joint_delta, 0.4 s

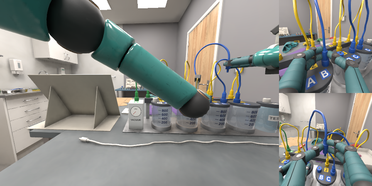R joints 93 80 -92 109 -29 -32 -147, 652 -231 303, 94 35 0, 35 -93 10, 6, tips 0 -12 144, 12 11 146, -12 12 146. L joints 103 14 -110 70 -5 -57 -145, 683 -132 170, 94 -33 -4, -33 -94 -8, 7, tips 0 11 144, 12 -13 146, -12 -13 146. Torso joints 477. Base. Camera 197 22 241, 96 24 -14, 24 -97 0

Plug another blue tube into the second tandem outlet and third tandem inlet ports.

R500499500500500499500494t500525486i500480491m500478489 L497499499496501505501528t500517502i500487501m500487502 B500500500
